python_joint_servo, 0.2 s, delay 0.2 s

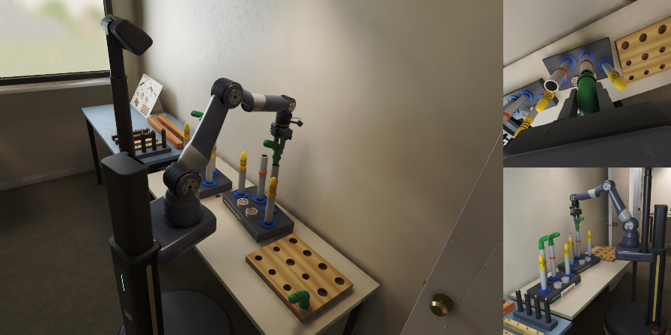R joints 11 37 64 0 82 9, 560 -95 414, -5 2 -100, -35 -94 0, 34. Torso joints 585. Base. Camera -616 -822 1085, 70 52 -49, 63 -77 8
arm.servo_j([0.191, 0.644, 1.112, 0.007, 1.439, 0.163])
arm.gripper.move(0.034)
torso.move(0.585)
base.move(0.000, 0.000, 0.000)

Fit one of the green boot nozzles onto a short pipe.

arm.servo_j([0.192, 0.665, 1.145, 0.008, 1.385, 0.161])
arm.gripper.move(0.032)
